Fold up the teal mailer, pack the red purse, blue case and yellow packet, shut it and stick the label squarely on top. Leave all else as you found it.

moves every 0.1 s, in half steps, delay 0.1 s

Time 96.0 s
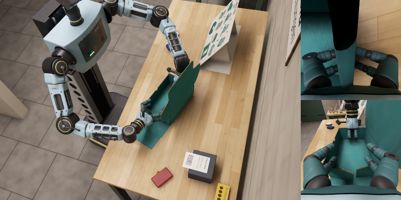C557 R472808433557521579581500441071t519457629i519543629m481543629r481457629e367787404 L507832478498600496558505582015t519515609i519485609m481485609r481516609e483760550

L499526502
hold
Rr500499500
Lt500495500i500505500m500505500r500495500
Rm500499499
Lt500495500i500505500m500505500r500495500
Lt500495500i500501500m500499500r500495500
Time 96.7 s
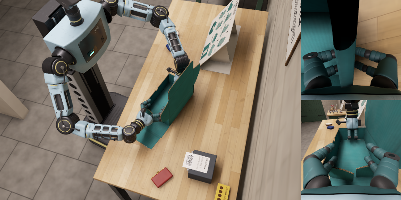C557 R472808433557521579581500441071t519457629i519543629m481543629r481457629e367787404 L507832478498600496558505582008t519512609i519488609m481488609r481512609e483760549

Lt500499500m500501500r500499500
Rr500499500 Lt500495496i500509494m500509494r500492494
Rm500500501 Lt500490490i500516486m500517486r500485486
Lt500486487i500521480m500521480r500480480
L497526501t500487488i500519481
Lm500519481
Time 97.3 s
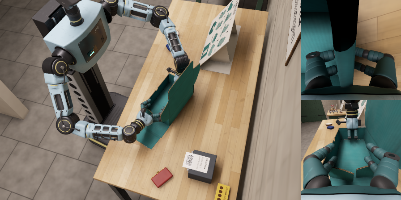C557 R472808433557521579581500441071t519457629i519543629m481543629r481457629e367787404 L507832478498600496558505582003t519509608i519490608m481490608r481509608e483760549

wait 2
Lt500493495i500511492m500511492r500490492
Lt500499500i500499500m500501500r500501500
Lt500502500i500498500m500498500r500502500
Lt500504500i500496500m500496500r500504500
Lt500503499m500497499
hold
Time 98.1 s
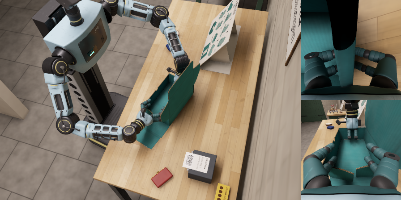C557 R472808433557521579581500441071t519457629i519543629m481543629r481457629e367787404 L507832478498600496558505582011t519513608i519486609m481486609r481513609e483760549

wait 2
L499522502t500504500i500496500m500496500r500504500
L499516502502500501500t500505501
L499504502i500496500m500496501r500505500
L499488502499500502500
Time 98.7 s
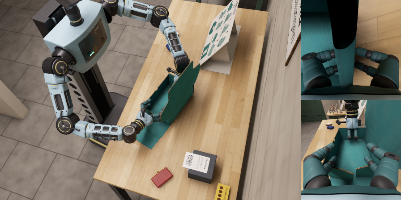C557 R472808433557521579581500441071t519457629i519543629m481543629r481456629e367787404 L507832478497600496558505581019t519518609i519483609m481483609r481517609e483760550

L500482500t500501500i500498500
Rr500500501 Lt500501500m500499500
Rr500501501 L498488499
Rm500502500r500502501
